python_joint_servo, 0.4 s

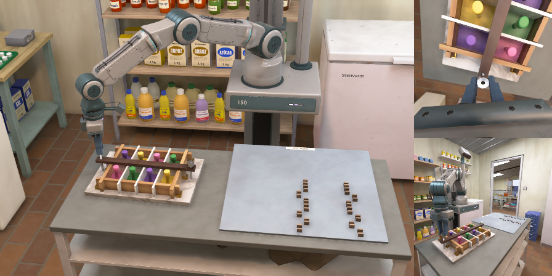R joints 45 63 -5 52 5 65 -157, 533 -503 107, 0 -1 -100, 95 30 0, 22. Torso joints 423. Base. Camera 1835 70 1009, -83 -14 -54, -14 99 -3
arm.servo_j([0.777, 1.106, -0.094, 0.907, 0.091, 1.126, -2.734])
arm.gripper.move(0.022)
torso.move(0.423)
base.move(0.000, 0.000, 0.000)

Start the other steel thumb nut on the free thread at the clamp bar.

arm.servo_j([0.780, 1.111, -0.092, 0.901, 0.092, 1.127, -2.738])
arm.gripper.move(0.000)
